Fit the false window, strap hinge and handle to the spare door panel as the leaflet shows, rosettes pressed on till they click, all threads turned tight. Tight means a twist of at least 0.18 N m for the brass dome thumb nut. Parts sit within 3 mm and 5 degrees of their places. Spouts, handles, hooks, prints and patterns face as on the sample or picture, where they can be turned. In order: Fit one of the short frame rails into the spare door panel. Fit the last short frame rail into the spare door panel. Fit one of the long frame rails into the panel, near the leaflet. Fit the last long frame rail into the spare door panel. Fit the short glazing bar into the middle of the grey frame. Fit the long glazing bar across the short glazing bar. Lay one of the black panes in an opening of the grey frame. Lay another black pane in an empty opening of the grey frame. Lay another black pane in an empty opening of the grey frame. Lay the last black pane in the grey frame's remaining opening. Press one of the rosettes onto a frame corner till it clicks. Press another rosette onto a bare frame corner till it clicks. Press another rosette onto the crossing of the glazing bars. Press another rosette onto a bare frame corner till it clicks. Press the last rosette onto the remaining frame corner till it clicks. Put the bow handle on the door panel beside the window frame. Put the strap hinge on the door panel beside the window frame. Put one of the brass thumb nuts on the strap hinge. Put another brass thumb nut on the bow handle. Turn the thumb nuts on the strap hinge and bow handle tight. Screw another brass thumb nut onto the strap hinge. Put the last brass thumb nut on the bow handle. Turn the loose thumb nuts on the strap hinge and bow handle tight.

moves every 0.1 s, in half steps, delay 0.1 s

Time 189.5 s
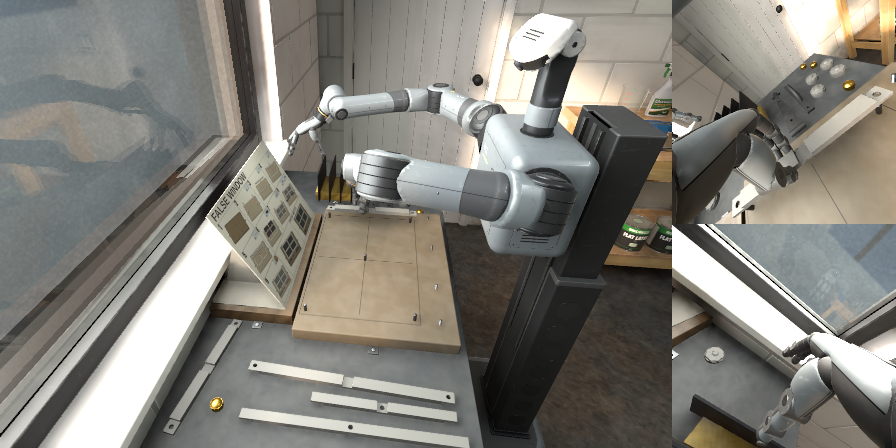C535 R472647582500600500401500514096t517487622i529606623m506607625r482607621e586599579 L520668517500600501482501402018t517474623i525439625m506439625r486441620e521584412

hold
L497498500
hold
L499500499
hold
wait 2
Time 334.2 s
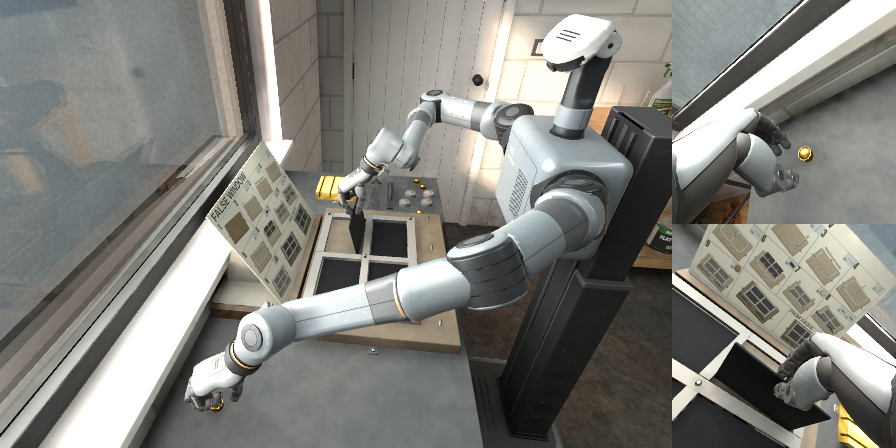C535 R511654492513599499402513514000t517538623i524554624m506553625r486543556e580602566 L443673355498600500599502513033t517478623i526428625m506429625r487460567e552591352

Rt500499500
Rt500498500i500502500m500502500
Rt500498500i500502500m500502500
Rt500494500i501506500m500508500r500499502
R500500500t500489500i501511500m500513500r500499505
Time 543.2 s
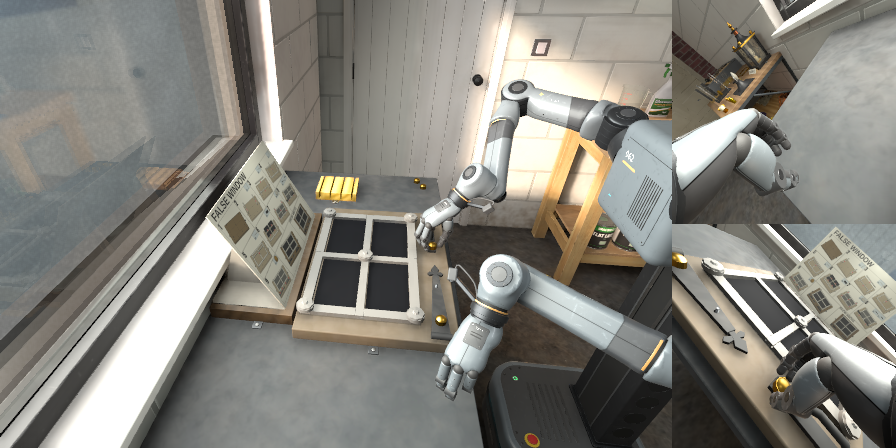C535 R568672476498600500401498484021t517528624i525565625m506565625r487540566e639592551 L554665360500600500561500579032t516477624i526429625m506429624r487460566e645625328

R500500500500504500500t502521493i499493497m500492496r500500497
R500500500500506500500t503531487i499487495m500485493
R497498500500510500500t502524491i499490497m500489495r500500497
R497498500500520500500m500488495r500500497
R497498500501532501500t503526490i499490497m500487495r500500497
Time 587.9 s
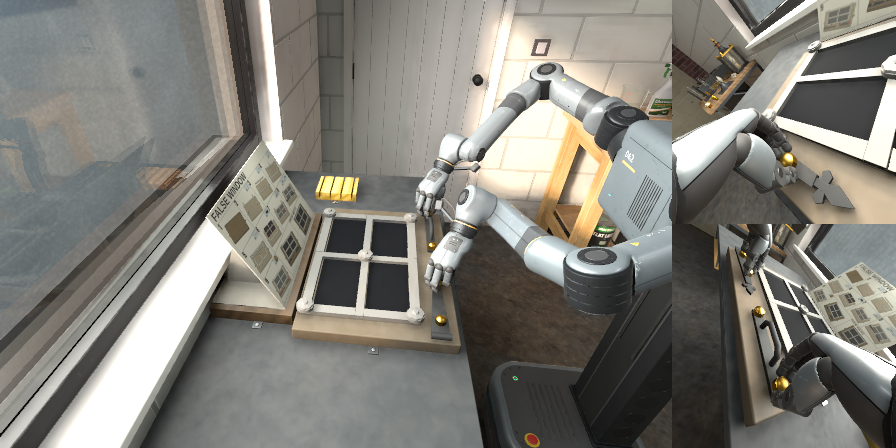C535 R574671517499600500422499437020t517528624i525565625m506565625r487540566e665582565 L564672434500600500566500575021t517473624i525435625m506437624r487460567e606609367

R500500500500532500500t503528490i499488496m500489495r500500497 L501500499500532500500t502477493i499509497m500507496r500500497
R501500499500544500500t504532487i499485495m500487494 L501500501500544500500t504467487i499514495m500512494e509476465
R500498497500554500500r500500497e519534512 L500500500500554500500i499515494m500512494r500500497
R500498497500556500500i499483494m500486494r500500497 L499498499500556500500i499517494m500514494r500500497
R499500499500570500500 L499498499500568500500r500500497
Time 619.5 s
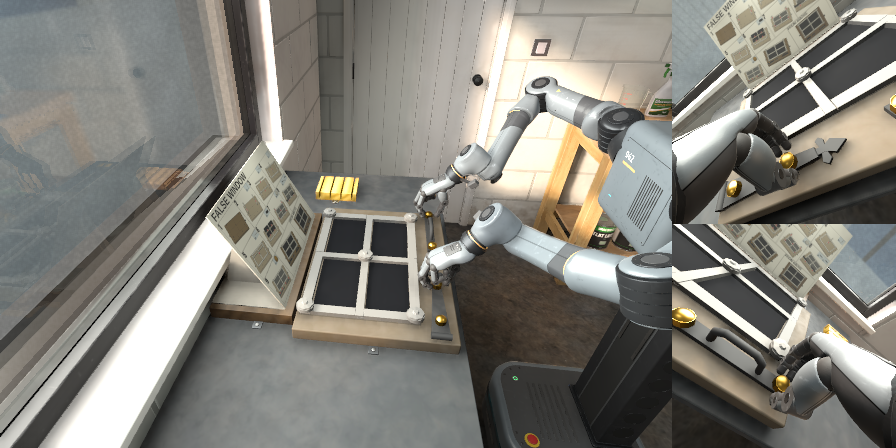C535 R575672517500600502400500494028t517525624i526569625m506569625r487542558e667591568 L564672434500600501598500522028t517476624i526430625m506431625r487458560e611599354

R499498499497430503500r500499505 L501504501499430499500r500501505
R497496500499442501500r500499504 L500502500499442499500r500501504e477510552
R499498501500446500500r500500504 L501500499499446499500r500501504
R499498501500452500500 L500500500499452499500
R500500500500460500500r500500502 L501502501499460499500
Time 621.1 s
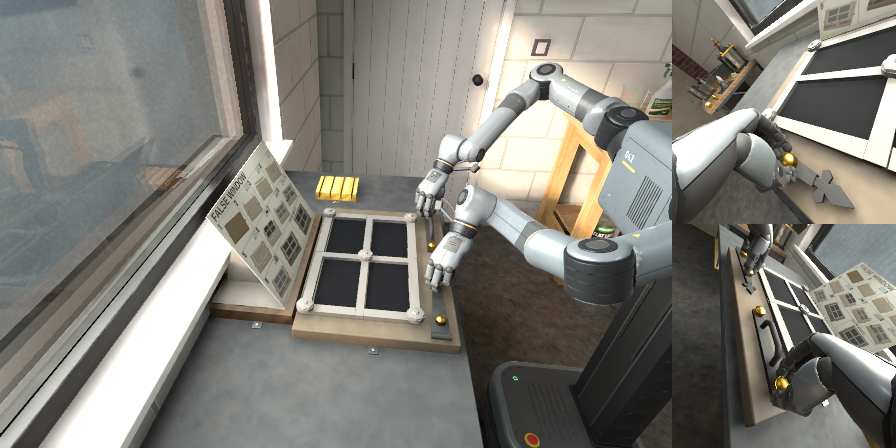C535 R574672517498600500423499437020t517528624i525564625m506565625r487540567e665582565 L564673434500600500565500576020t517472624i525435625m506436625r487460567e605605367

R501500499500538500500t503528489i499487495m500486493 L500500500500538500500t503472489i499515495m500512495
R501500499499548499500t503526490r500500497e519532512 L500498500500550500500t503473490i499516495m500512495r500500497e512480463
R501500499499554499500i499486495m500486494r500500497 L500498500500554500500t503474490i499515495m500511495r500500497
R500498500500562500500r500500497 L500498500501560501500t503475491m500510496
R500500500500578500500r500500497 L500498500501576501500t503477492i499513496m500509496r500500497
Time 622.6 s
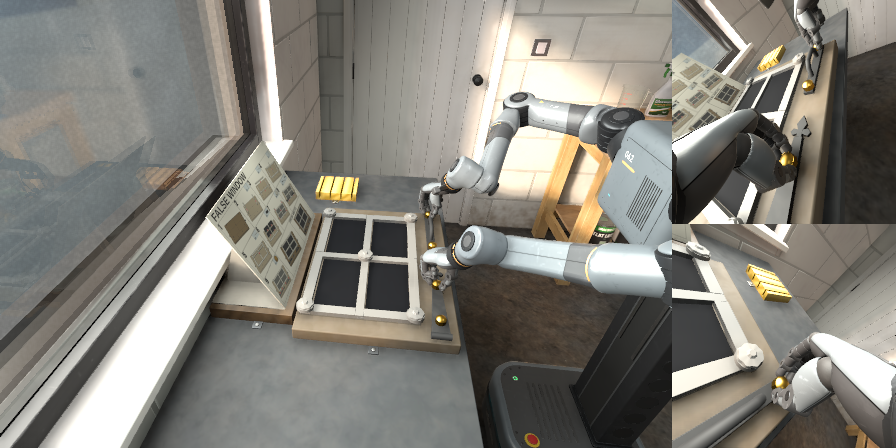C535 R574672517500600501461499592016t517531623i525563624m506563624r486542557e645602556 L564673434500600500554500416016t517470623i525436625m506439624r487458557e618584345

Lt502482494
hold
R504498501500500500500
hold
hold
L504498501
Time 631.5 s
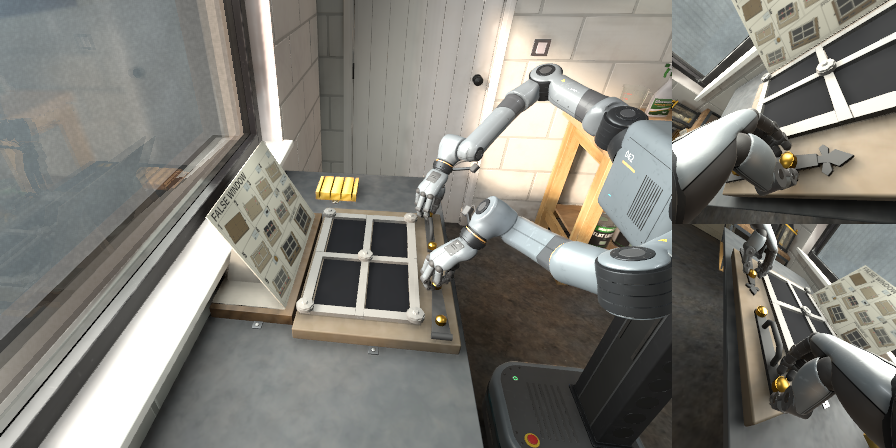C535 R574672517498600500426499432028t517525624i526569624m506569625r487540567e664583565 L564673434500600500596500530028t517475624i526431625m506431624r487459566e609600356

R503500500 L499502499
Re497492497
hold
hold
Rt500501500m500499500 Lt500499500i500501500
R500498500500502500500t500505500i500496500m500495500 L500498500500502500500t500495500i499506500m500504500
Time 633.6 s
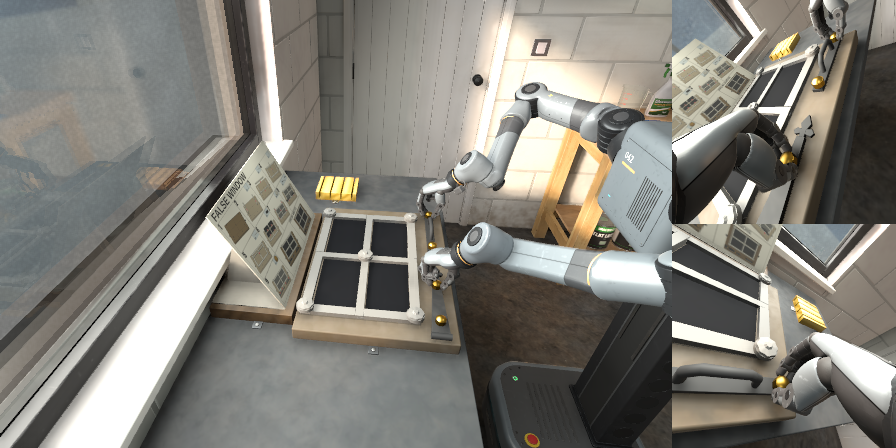C535 R574672517499600501432499574016t517531623i525565624m506563625r487541558e652599561 L564673434500600500560500420015t521469623i525436624m506438623r487459558e619586344

R503498503501566499500t502520493m500490496e453518469 L501498501500518500500t497478492r500499499
R503498503501540499500i499490497r500501499 Lt496477491i499515495m500508496r500499499
R503500503501518499500t501519494m500491496 Lr500499499
Rt501518494r500501499 Lm500508497
Ri499490497 Lt495477491
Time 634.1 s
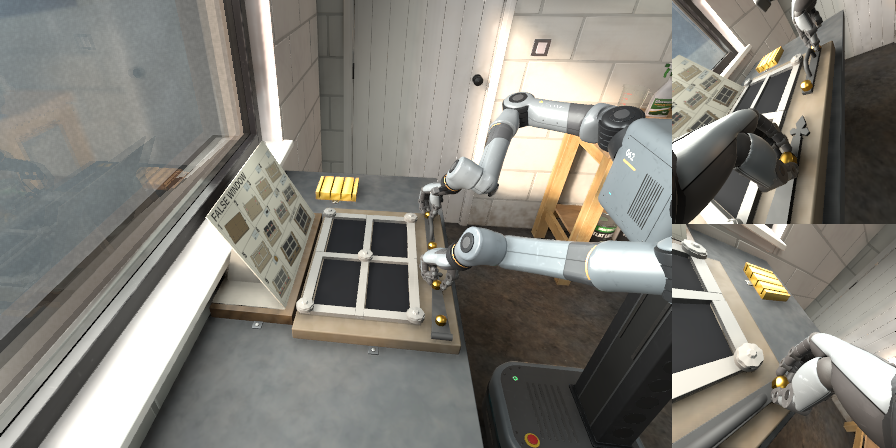C535 R574672517500600502462499592017t518531623i525565625m506563625r486542556e645602556 L564673434500600500554500416015t521469623i525436624m506438623r486457557e618584345

Rt501517494m500492497
R504498501
Rt500515496i499492498m500493498 Lt497481493i499513496m500507497
R504500501500498500500t500506499i500497499m500497499 L501498501500500500500t498492498i500505499m500503499
R503500503500494500500t500499500i500501500m500500499 L501498501500496500500t500501500i500499500m500499500
R503500503500482500500t500499500m500501500 L501500501500484500500t500501500i500499500
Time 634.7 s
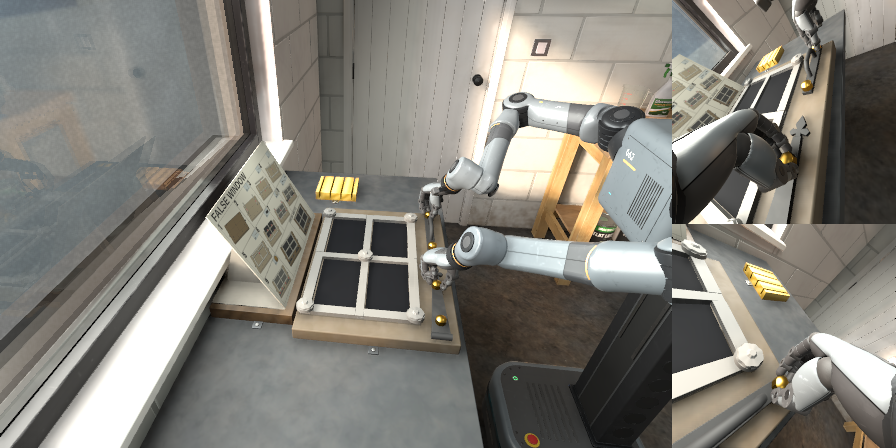C535 R574672517500600502461498592019t518530624i525566625m506564625r486543556e645602556 L564673434500600500556500417017t521470623i525436625m506437624r486457557e618584345

R504500501500466500500t500499500i500502500m500502500 L500500500500468500500t500501500i500498500m500498500
R504500501499438499500t500498500i500502500m500503500 L501500501500444500500t500501500i500497500m500498500
R501500501497410500500t500496500i500503500m500504500 L501500501500422500500t500502500i500497500m500497500
R501500501499396501500i500503500e577462540 L501500501500410503500e484540518
R503500500499394501500t499497500i500501500m500502500r500499504 L500498500500408503500
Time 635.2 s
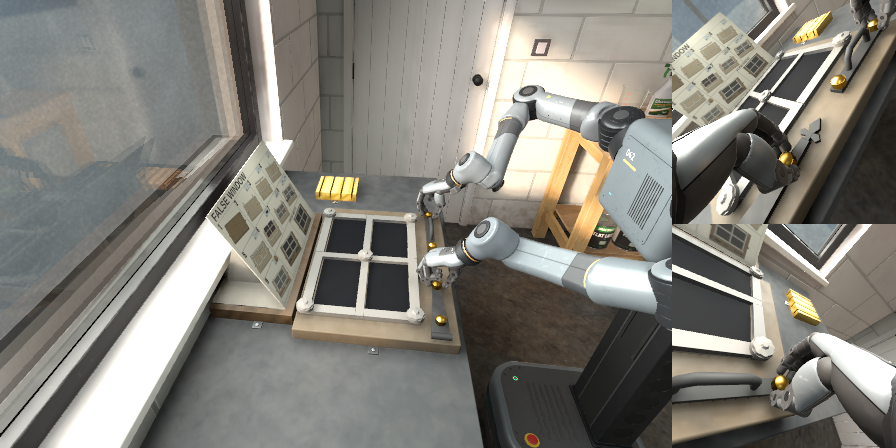C535 R574672517500600502413499549027t518526624i526570625m506568625r486543556e658596565 L564673434500600500592500462024t521473623i525432625m506433624r486457557e617594344

R501498499499394501500r500499505 L499500501500408500500t499502500i500499500r500501503
R501498499499394501500i500499500r500499505 L500502500500408500500t498502500m500499501r500501505e462524557
R501498501499410501500r500499506e520460502 L500502500500432500500t497502500r500501505
R499498501497432503500 L500500500499462499500m500499501r500501506
R500496500499444501500r500499504 L501500499499478499500t498501500m500499500r500501505
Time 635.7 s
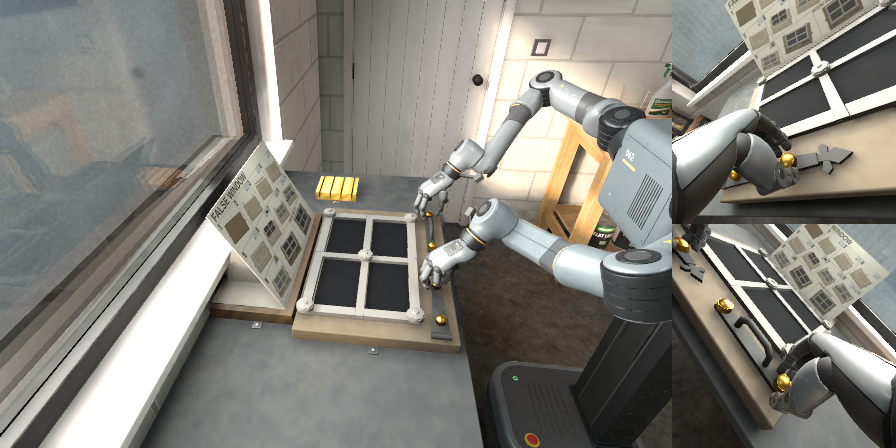C535 R575672517499600501406499465028t517524624i526569625m506569625r487541564e668587567 L564673434500600501596500529027t518475623i526431625m506432625r487459562e610600355

R500498500500448500500 L501502499499484499500r500501504
R499498501500454500500 L500500500497490500500
R499500501499462501500
R501500499500476500500r500500501 L501500501500500500500
hold
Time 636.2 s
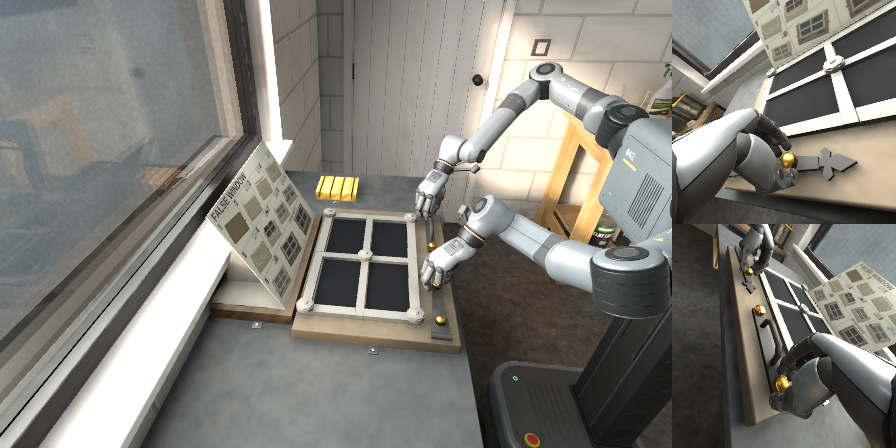C535 R574672517498600500426499433028t517524624i526569625m506569625r487540566e664582565 L564673434500600500593500537028t517476623i526431625m506431624r487460566e609601358

R501498499500498500500 L501500499
hold
hold
R501500501500502500500t500503500i500497500m500498500 Lt500498500i500502500m500502500
R501500501500504500500t500506500i499494500m500495500 Lt500493500i499508500m500508500
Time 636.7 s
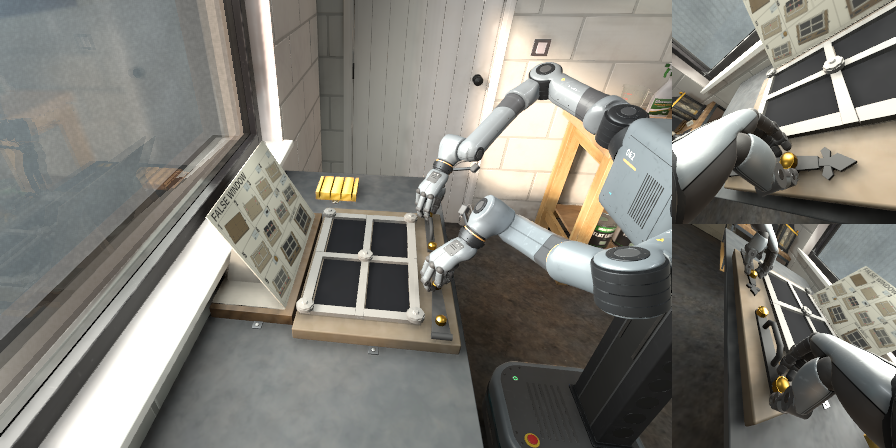C535 R575672517498600500426499432028t517525624i525569625m506569625r487540567e664582565 L564673434500600500593500536027t517475623i525431625m506431624r487460566e609601357

R500500500500508500500m500495500 L500500500500502500500t500490500i500505500m500510500
R500500500500510500500t500505500i500495500m500495500 L500500500500504500500t500496500i499506500m500505500
R501500501501518499500t500508498i500496499m500496498r500500499 L501500499500506500500t500500499i500503500m500500499
R501500501501530499500t502519494i499491497m500491496r500500497 L500500500500508500500t501488496i499509497m500505497r500500499
R501502499499542499500t503525490i499488495m500487494 L500500500500514500500t502475491i499514495m500511495r500500497
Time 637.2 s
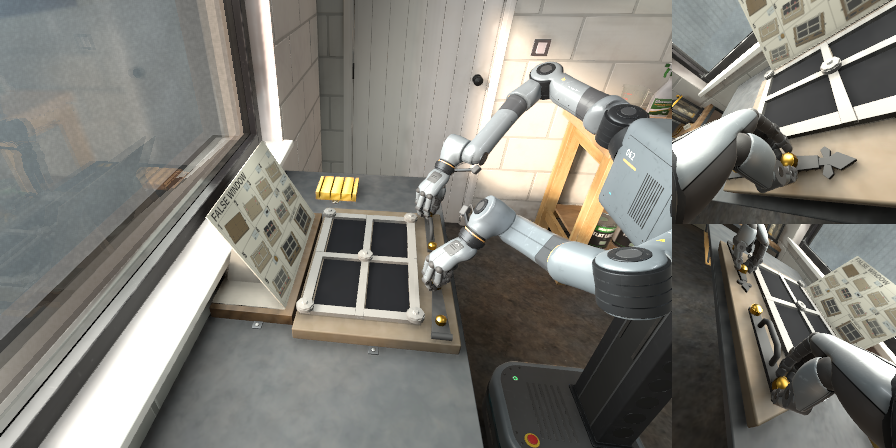C535 R574672517499600501417500445017t517531624i525563625m506565625r487540566e665582566 L564673434500600500595500532018t517472623i525436625m506438624r487460566e609600357

R501500499497552500500t502521492i499490496m500489495r500500497e518534510 L503500500500518500500t502474491i499514495
R500500500500556500500t502522492i499489496m500487495r500500497 L501498501500520500500t502477493i499513496m500508497r500500497
R500500500500564500500i499488496m500486495r500500497 L500498500500524500500t502476491i499514495m500509496r500500497
R500500500500584500500t503523492i499487496r500500497 L500498500500532500500t502473489i499516494m500510495
R500500500500600500500 L500498500500536500500t501470488i499518494m500512495r500500497
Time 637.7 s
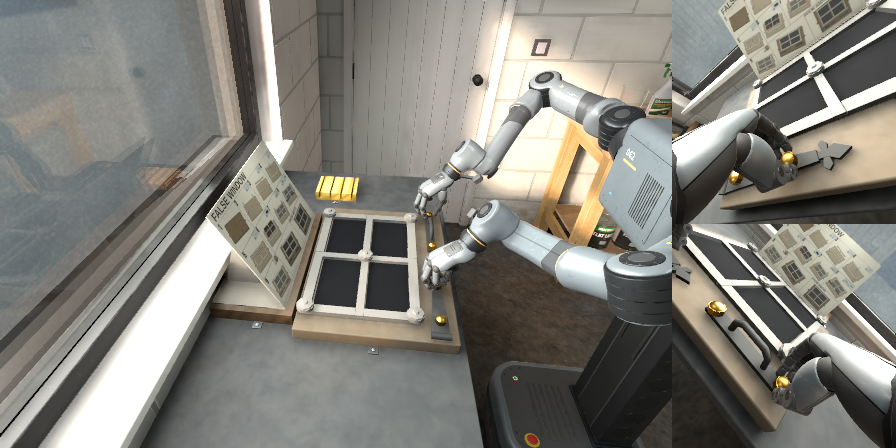C535 R574672517499600501400499502016t517532623i525563624m506565625r487540561e666591567 L564673434500600499599500511015t519469623i525436625m506440624r487460561e612599352

R500500503500606500500t503521493i499488497r500500497e444534479 L499498501500538500500t500470487i498519493m500512494
R500500503501606499500t502520493i499489497m500487495 L500498503500540500500r500499497
R502500504501604499500t502518494m500488496r500501498e424530462 L500498503501540501500m500511495
R503500503501594499500t501517494i499490497m500490496 L500498506501540501500
R504500504501568499500t501515495i499491497r500501499 L500498506500540500500t495470487r500499499
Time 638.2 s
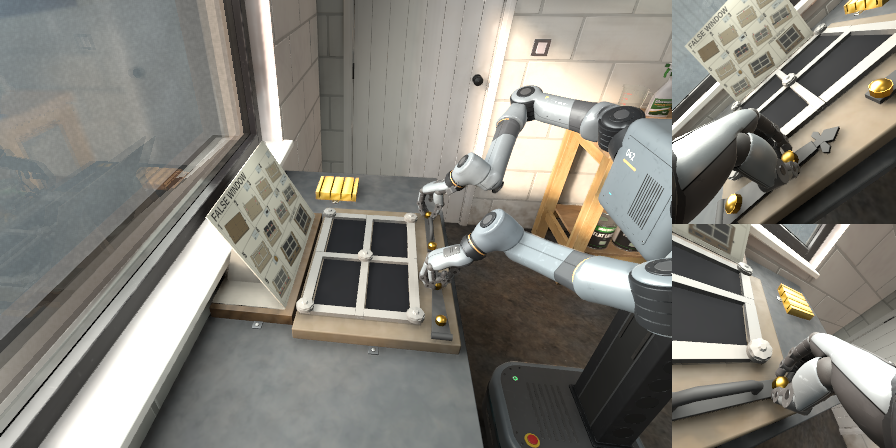C535 R574672517499600501445499584016t518531623i525563625m506565625r487541558e649600559 L564673433500600499597500475014t523469623i525436625m506442623r487459558e616596345

R504500504501540499500t501514496i499492498m500491497r500501499 L502498507500540500500
Rt500513496r500501499 L502498507500540500500
R506500503500504497500m500492497r500501499 L502498507501542499500
Ri499493498 L505498507501542499500t492470487i498520493m500508496r500499499e504476498
Rt500512497m500493497r500501500 L505498507500540500500
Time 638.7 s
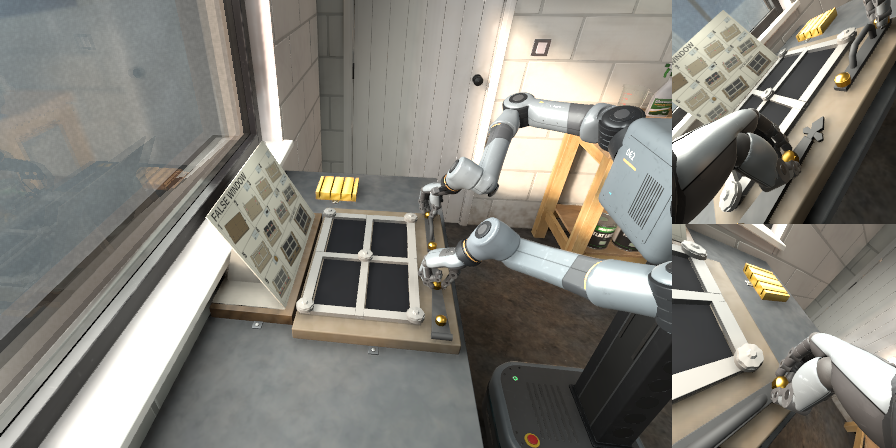C535 R574672517500600502462498592016t518531623i525563625m506565625r486542556e645602556 L563673433500600499581500442013t525469623i525435625m506443623r486458557e619592342

Rt500511497 L505498507500542500500t489470487
L505498507501542499500
Rt499511497 L508498509501542499500t498472488i498521492m500505497
R506500503i500494498 L510498509501534499500t506478492i498524491m500505499
L513500506501518499500t511484495i498519494m500507497
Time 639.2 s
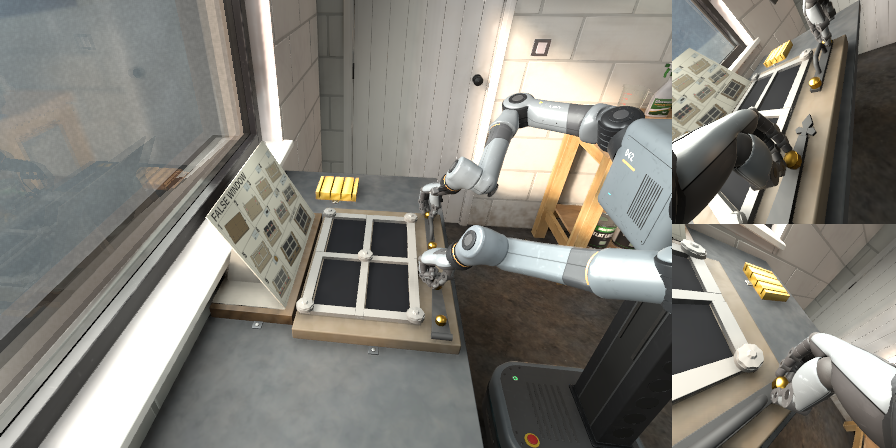C535 R574672517500600502462499593017t518530624i525562625m506564625r486543557e645602556 L562673434499600500556501417000t508456618i525439625m506445622r486457556e618585344

Lt511487496i499516495
Rt500513496 L516504501500502497500t510488496m500508497
Rt500514496i500494498 Lt509492498i499513496m500506498
R507500501500498500500 L517504502t508497500i499511497m500504499
Rt500515495i500493498m500492497 Lt508500502i499509498m500502500
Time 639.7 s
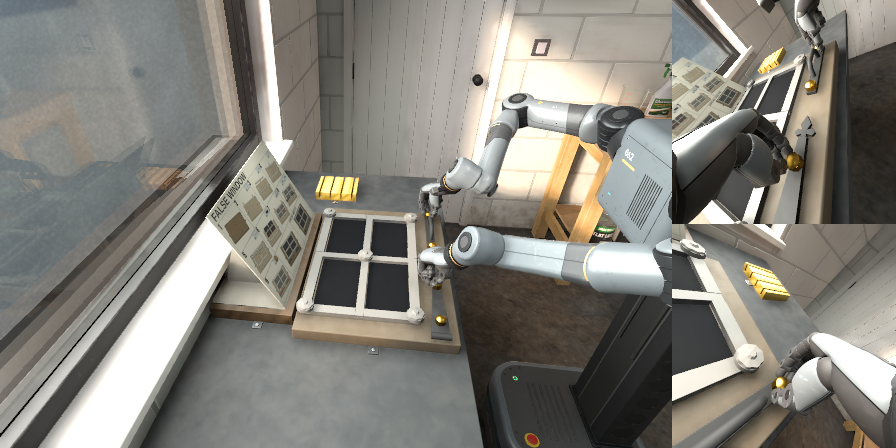C535 R574672517500600502462498592017t517530624i525563624m506564625r486543557e645603556 L562672434498600501554501416000t510457620i525439626m506445623r486457556e618584344

R509500502t500516495 L517506502t507503502i499507498m500501500
Rt500509498i500496499m500495499 Lm500501500
R507500504499498499500t500501500i500499500m500499500 L517508502498498496500t507508502i500502498m500496500r500501503
R507500504499490499500t500499500i500501500m500501500e507488507 L518508500498490496500t506514503i501494499m500490501r500500506
R507500501500474500500t500499500i500501500m500502500 L518508500500474497500t505518503i501491499m500487501r500502508
R507500501500452500500t499498500i500502500m500503500 L517508502500452497500t506520504r500501506
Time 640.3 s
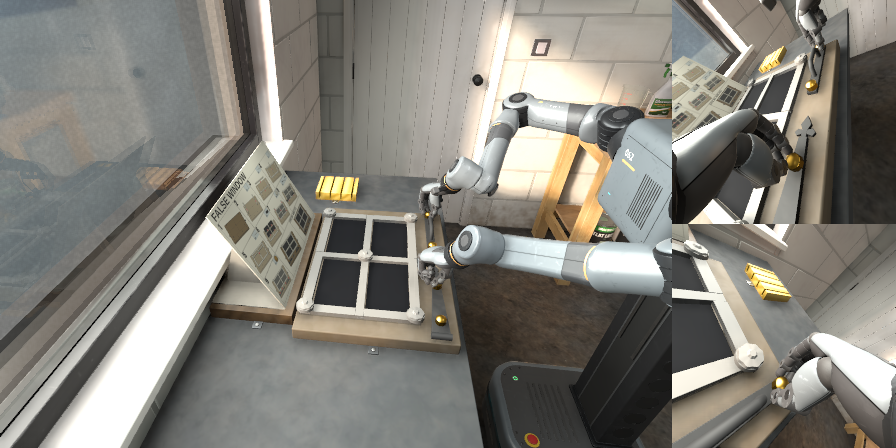C535 R574672517500600501457499590019t518529624i525564625m506565625r486543557e646601558 L562672434498600500558501419006t510459620i525436625m506438624r487458560e619586343

R504500501500422500500t499498500i500502500m500503500 L516510501500426497500t508520504i500496500r500501504e498546496
R503500500497400500500t499496500i500503500m500503500 L503504503501406499500t508511502r500501503e486544512
R503500500497394500500t500497500i500503500 L497500503501398499500t502501500
R503502500499392501500i500502499 L499500501500406500500t500497500
R503500500499392501500r500499501 L500500500499432501500t498495500e471520541
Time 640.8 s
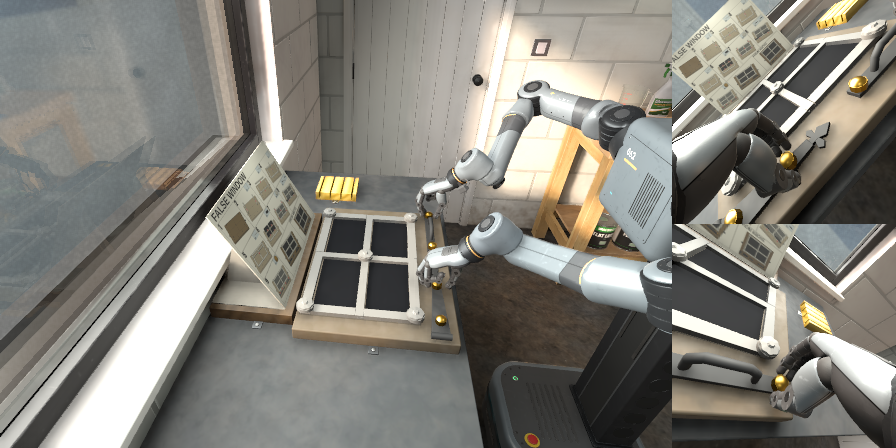C535 R575672517500600501405499532028t517525624i525569625m506569625r486543557e664593567 L564673434501600500598499482032t518479624i526430625m506431625r487460567e615598348

R501498499499400501500r500499505e532458507 L501500499499460501500t499497500
R500496500499422501500r500497507 L501500499499482501500
R499496501499438501500i500499501r500498506
R500498500499444501500t499500500r500499504
R499498501499450501500r500500503
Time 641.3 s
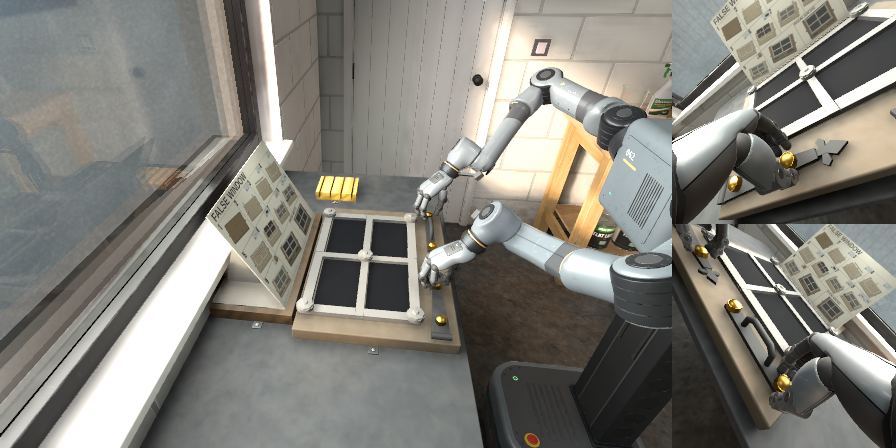C535 R575673517500600501410500456028t517525624i526569625m506569625r487540564e666584567 L564673434500600500600500508028t517476624i526430625m506431625r487460567e612599351

R499498501499458501500
R501498499499468501500
R501498499500484500500r500500501
hold
hold
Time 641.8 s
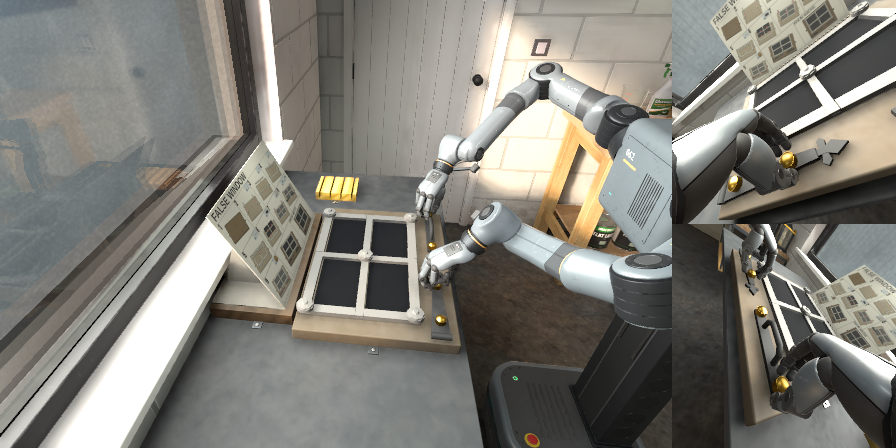C535 R575672517499600500426499432028t517525624i525569625m506569625r487540566e664582565 L564673434500600499600500508028t517476624i526430625m506431625r487460567e612599351

Rt500503500i500496500m500497500 L500500500t500498500i500502500m500502500
R500500500500504500500t500506500i499493500m500494500e497494497 L500500500501502499500t500492500i499508500m500508500
R500500500500506500500 Lt500496500i500504500m500503500
R501500499500510500500t500501499i500497499m500499499 L500500500500504500500t501490498i500505499m500505499r500500499
R501502501500520500500t501510497i500494498m500496498r500500499 L500500500500506500500t502479493i499510497m500508496r500500497
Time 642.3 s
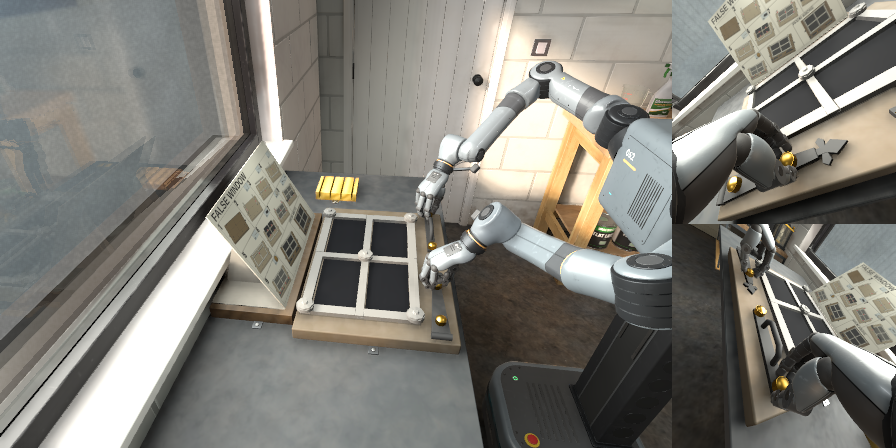C535 R574672517499600500423499436020t516528624i525564625m506565625r487540566e664581565 L564673434500600500600500506020t517471624i525435625m506436625r487460567e613599351

R501502501500528500500t502518494i499490496m500492496r500500497 L500500500500508500500t504468486i499516494m500514493
R501500499500540500500t503526491i499486495m500488495 L499498499499514501500i499517494r500500497
R501500499500552500500t504528489i499484494m500486494r500500497e521540513 L499498499499518501500t503472489m500512495r500500497
R500500500500556500500t505528489m500485494r500500497 L497498500500520500500t503470487i499518494m500513495r500500497
R500500503500566500500r500500497 L497498500500524500500t503469487r500500497
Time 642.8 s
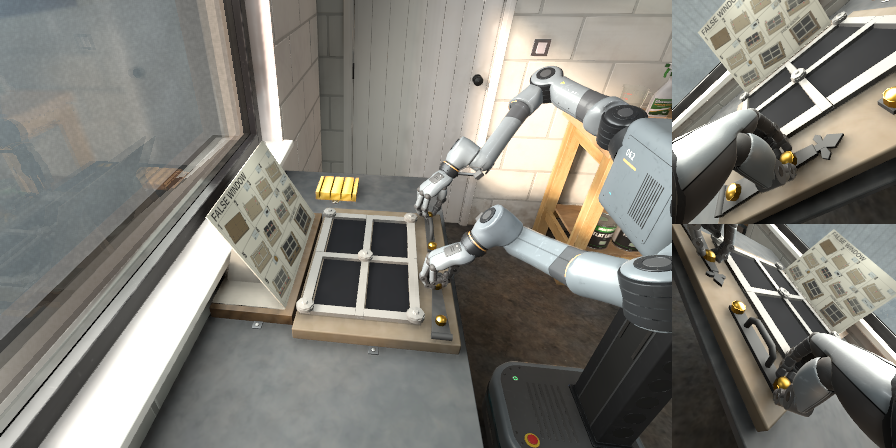C535 R575672517499600501404499472016t515532623i525562624m506565624r487540563e667587567 L564673434500600499600500492015t518469623i525435625m506439623r487460562e614598348

R500500503500584500500t505526490m500486494r500500497 L500498500501530501500r500500497
R500500503500600500500t505524491i499486495r500500497 L500498500500536500500
R502500504501606499500t504522492i499487496m500487495e442528480 L500498503500540500500t500469487m500511495r500499497
R502500504501608499500t504521492m500488495r500501498 L499498504500542500500
R502500504501608499500t503520493i499488496m500489496 L500498506500540500500e508478488
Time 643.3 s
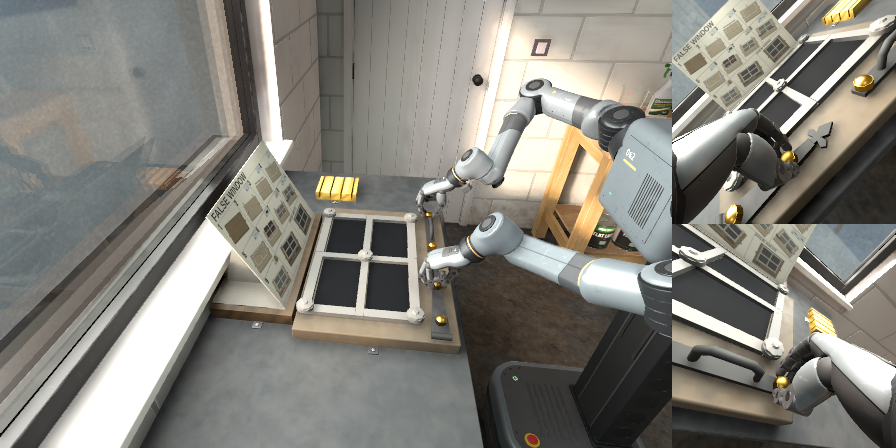C535 R574672516499600501419499558016t517531623i525563625m506565624r487541558e656596563 L564673433500600499592500461014t522468623i525435625m506441623r487459558e618595343

R503500505501594499500t503519493r500501499 L502498507500540500500t496470486i498519493m500509495r500499499
R506500505501566499500t503518494m500490496r500501499 L502498507500540500500
R506500505500540497500i499489496r500501499 L503496508501540501500t493470486m500507496r500499499
R507500504500518497500t502518494r500501499 L503496508501542501500
L505496510500542500500t489471487i498521493m500506497r500499500
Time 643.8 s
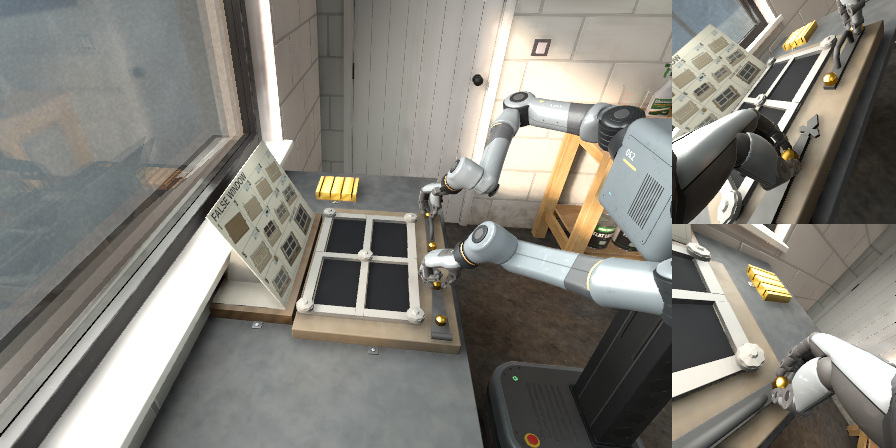C535 R574672517499600501461498592016t518531623i525563625m506564624r487542557e645602557 L563673433499600499572500431012t527467622i525434625m506443622r486458556e619590342

Rt501519493i499488496 L505496510500542500500
Rt501521493i499487496m500490496 L505496510501538499500t486471487i499520493m500504498
Rm500489496 L508496512501522499500t496472488i498524491m500502499
R507498504t501522492 Lt505480492i498525491m500505498
Rm500490496 Lt512481492i498519494
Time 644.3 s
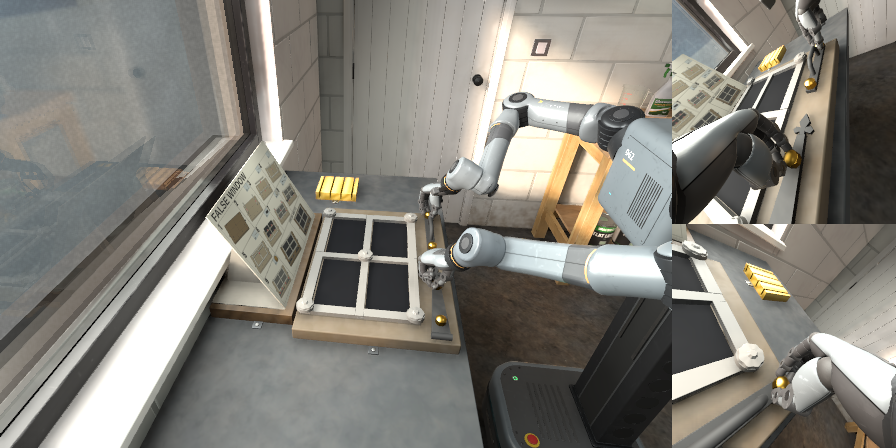C535 R574672517499600501462499592016t518530623i525563624m506563624r486543557e645602557 L562673434499600500555501416000t508456618i525438624m506444622r486457557e618585344

R509498502t501522492m500491496 L516500503t511484494i499515495
Rt500513496i499493498m500494498 Lt510485495i499513496m500506498
R507500504501498499500t500502500i500499500m500499500 Lt508496499i500506497m500499500r500501503
R509500505500490497500t500499500i500501500m500501500 Lt505512503i500496499m500490502r500501505
R507500504499474499500t500499500i500501500m500501500 L516500503t504520504i501492500m500485503r500503508
